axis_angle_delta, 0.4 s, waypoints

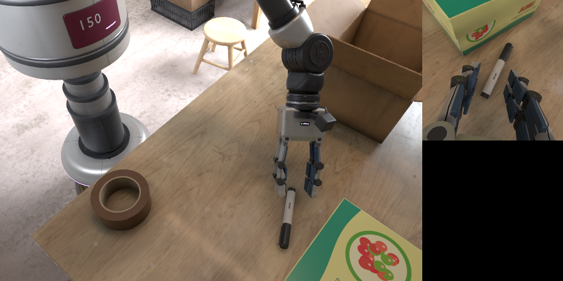R 734 4 61, 41 -50 -76, -78 -62 -1, 48. Camera 794 -383 643, -36 49 -79, 78 63 4

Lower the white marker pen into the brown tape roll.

position: 0.4 -0.5 -1.6; gripper: 4.1
